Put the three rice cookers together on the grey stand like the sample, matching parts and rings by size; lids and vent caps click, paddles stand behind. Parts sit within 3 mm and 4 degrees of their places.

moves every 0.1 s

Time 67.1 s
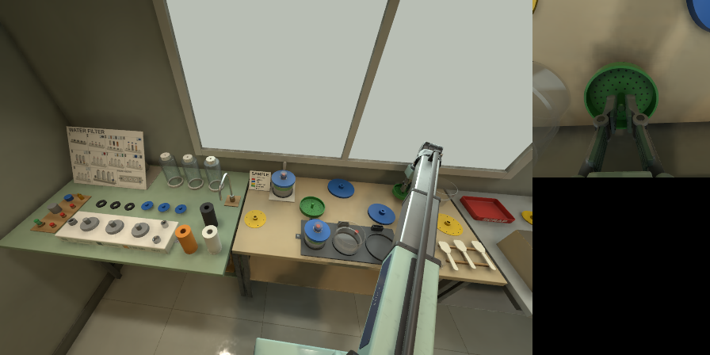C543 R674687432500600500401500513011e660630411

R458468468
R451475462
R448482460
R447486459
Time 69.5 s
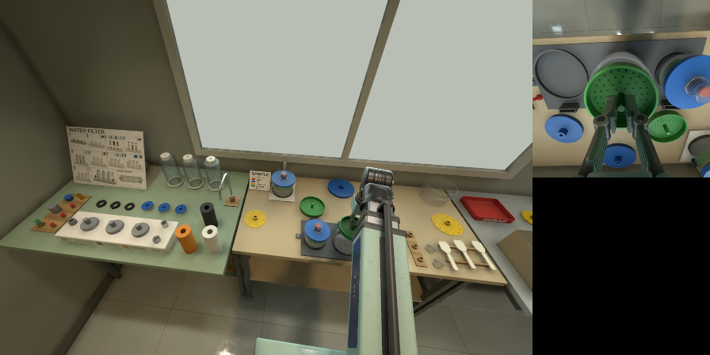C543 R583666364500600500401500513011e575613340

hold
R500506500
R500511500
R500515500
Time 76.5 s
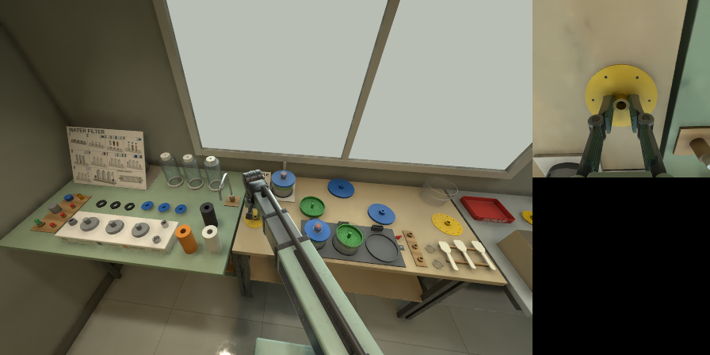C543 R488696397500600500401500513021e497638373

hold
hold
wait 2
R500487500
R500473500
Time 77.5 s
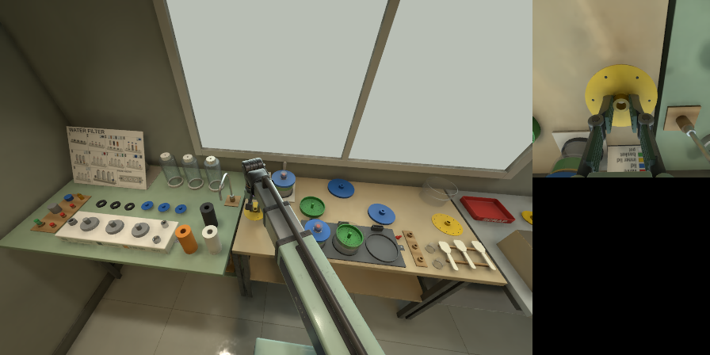C543 R489679396500600501401500513021e498623372

R537449487
R550461483
R559475479
R565487478
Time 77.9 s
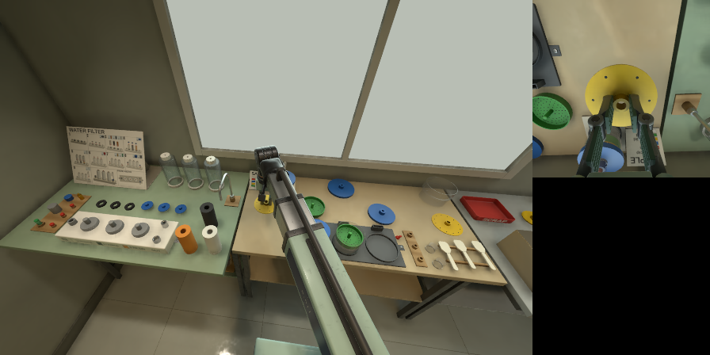C543 R503664391500600501401500513021e511611367

R566494477
R567498477
R567499476
R567500476
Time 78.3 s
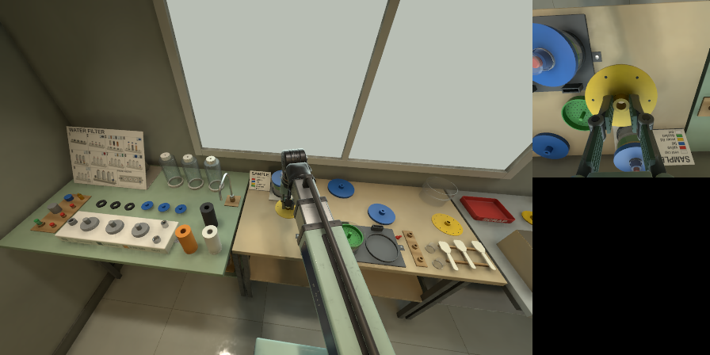C543 R525663384500600501401499513021e529610359

R567499476
R566499477
R566499477
R566499477
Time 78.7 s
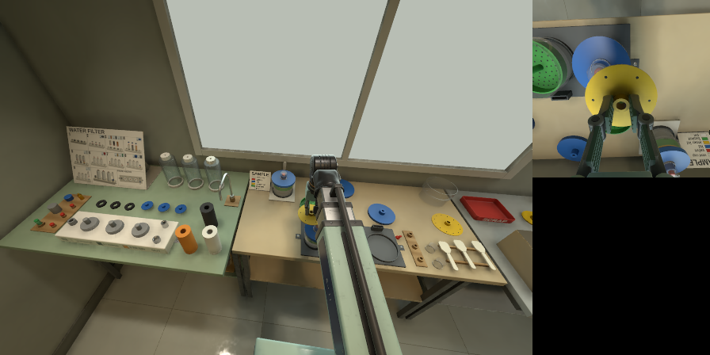C543 R547663376499600500401499513021e547610351

R567500477
R567501477
R566505477
R561510478
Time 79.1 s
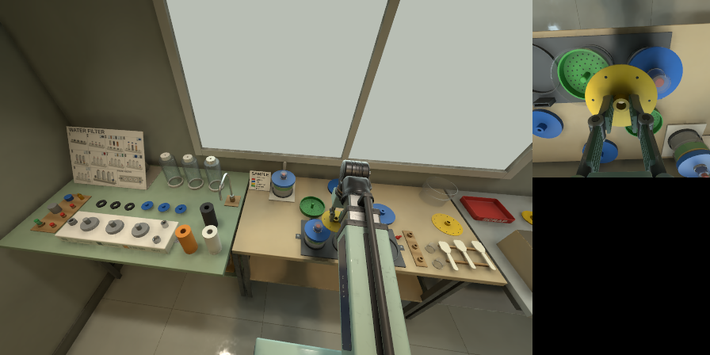C543 R569663368499600501401499513021e565610344

R548516483
R533519489
R517516495
R507509498
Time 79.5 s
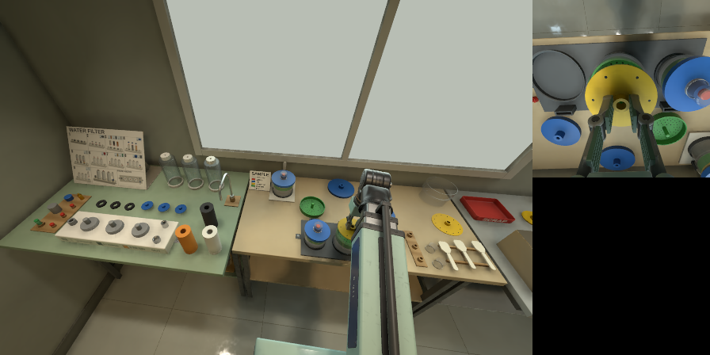C543 R583668364500600500401500513021e575615339

hold
hold
hold
R500506500
R500511500
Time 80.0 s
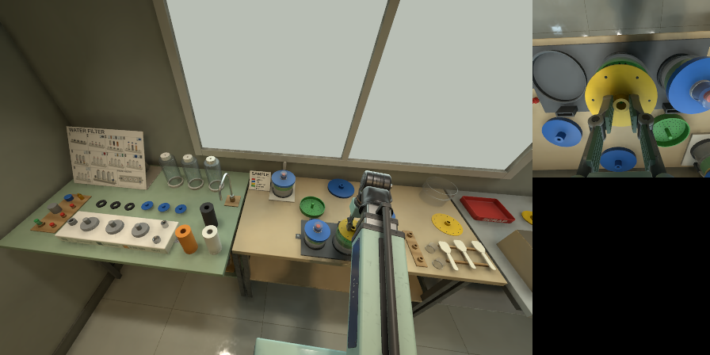C543 R583669363500600500401500513021e575616339

R500515500
R500514500
R500512500
R500511500
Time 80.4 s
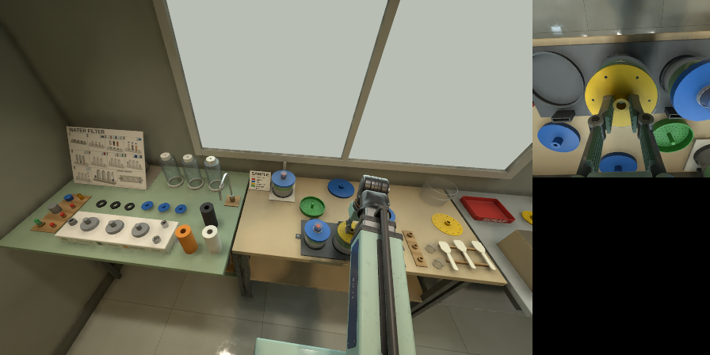C543 R583674363500600500401500513021e575619339

R500510500
R500509500
R500507500
hold
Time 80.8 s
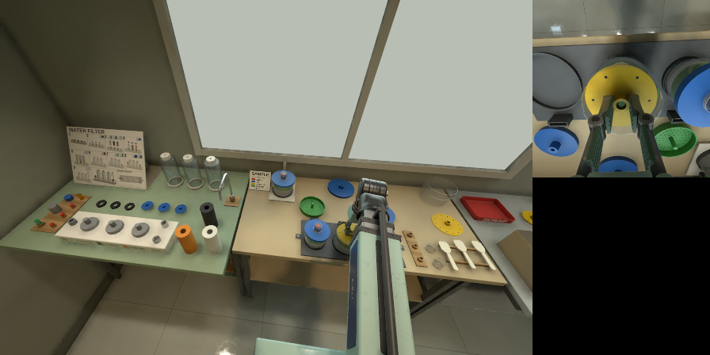C543 R583677363500600500401500513021e575622339

hold
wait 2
R500500500500500500515
R500500500500500500514
hold
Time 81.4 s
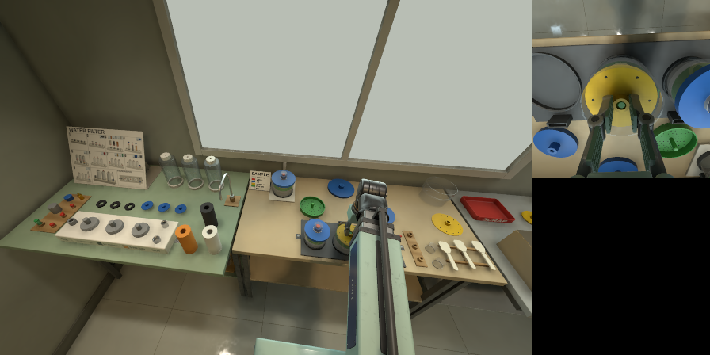C543 R583678363500600500401500513027e575622339

hold
hold
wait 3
R500489500
R502478502
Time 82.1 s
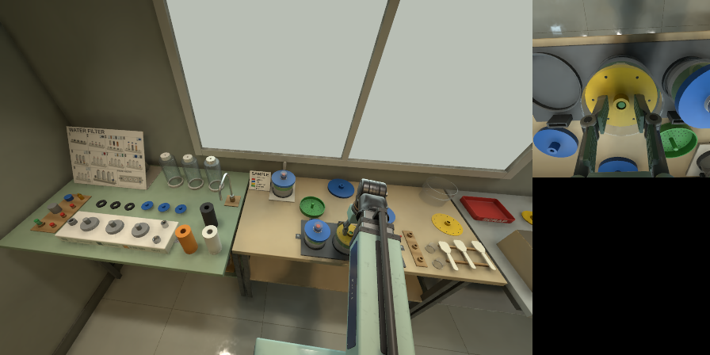C543 R583677363500600500401500513035e575622339

R513470510
R527471520500500500513
R541483530
R548496536
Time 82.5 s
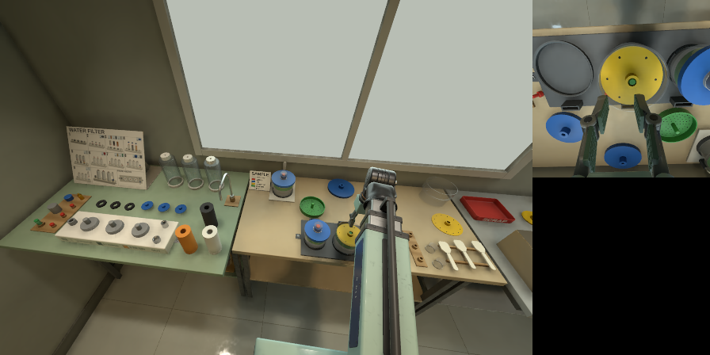C543 R590668369500600501401500513035e581614345

R552509538
R552515539
R552517538
R552517538
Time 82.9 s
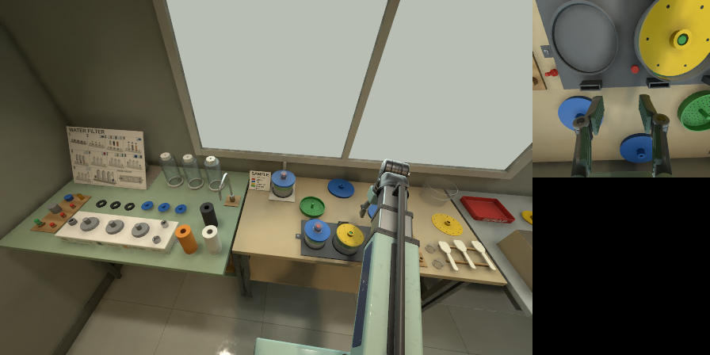C543 R607672381500600500401500513048e597617358

R552518538
R552518538
R550518538
R548517535
